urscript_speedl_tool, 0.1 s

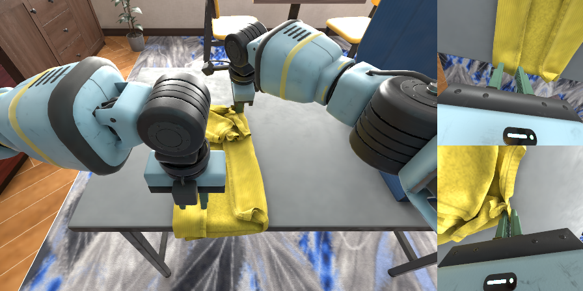R 58 395 495, 0 97 23, -7 -23 97, 5. L -46 361 179, 0 100 0, 100 0 0, 27. Base. Head 0 49. Camera 422, 0 75 66, 100 0 0

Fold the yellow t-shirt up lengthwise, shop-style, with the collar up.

speedl(in_tool([0.000, 0.000, 0.000, 0.00, 0.00, 0.00]), a=5) # right
rq_move(249) # right
speedl(in_tool([-0.010, 0.010, 0.030, 0.00, 0.00, 0.00]), a=5) # left
rq_move(189) # left
set_base([0.000, 0.000, 0.00])
set_head([0.00, 0.00])
